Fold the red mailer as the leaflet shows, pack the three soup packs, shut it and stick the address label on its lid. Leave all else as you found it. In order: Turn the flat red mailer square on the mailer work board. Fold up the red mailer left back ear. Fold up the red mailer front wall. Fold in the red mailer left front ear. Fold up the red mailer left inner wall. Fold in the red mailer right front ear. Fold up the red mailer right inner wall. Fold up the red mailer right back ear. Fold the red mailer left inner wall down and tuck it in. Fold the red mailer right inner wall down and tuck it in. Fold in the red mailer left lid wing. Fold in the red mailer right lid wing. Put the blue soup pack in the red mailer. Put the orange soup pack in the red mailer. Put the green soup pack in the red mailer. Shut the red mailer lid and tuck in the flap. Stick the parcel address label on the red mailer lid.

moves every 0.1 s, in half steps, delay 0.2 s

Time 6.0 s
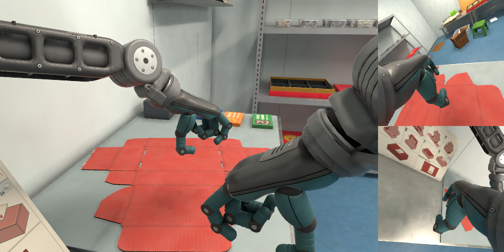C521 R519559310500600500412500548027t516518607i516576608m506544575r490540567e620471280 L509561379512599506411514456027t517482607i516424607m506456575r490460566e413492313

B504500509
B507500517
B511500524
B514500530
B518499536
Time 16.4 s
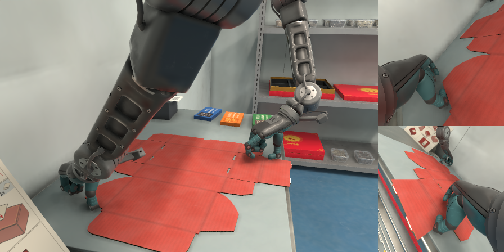C521 R551596435481598493406480472028t516518606i516576608m506544575r490540567e579482500 L441596389486598514570520431028t515483606i516424607m506456575r490460566e505487322

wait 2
R504494501 L498494499
R509484504 L493482497t502501500
R507468504t499500500 L493468497t501500500
R497460505t499501500 L502460500t499500500
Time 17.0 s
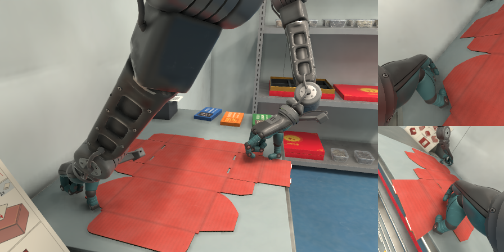C521 R552595435481598493406480472029t517517607i516576608m506544575r490540567e579481500 L440596389486598514570520431028t516483606i516424607m506456575r490460566e505487322

R474472512t499501500 L530472505502498500500
R442488526500502502500 L560488510
R410496538500504500500 L589496518500496500500
R391496544500506500500 L610496521500494502500
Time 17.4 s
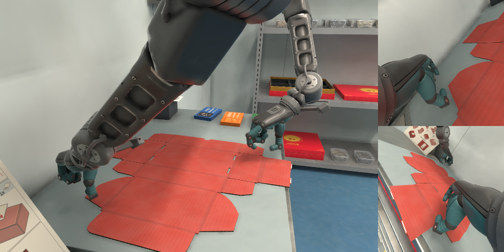C521 R550589436481598493406479472028t517517607i516576608m506544575r490540567e582478506 L442589389485598514570520432028t516483606i516424607m506456575r490460566e513486321

R384496548500506500500 L621496523500494500500
R384496546500506500500 L618494521498496500500
R382494547 L618496521500496500500
R384494546500504500500 L621496523500494500500
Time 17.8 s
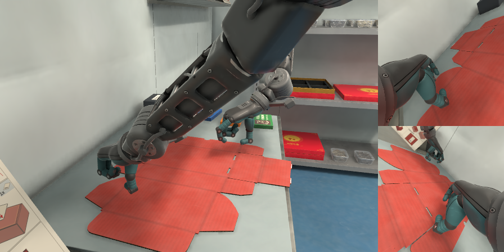C521 R529588445480598494405480476028t516517607i516576608m506544575r490540567e577478513 L464588393485598514573520434028t516483606i516424607m506456575r490460566e534483326

R384494546500506500500 L621496523500494500500
R384494548500506500500 L623494524500496500500
R382496547500506502500 L620494521500496500500e544468512
R382496547500506502500 L618496521500494500500
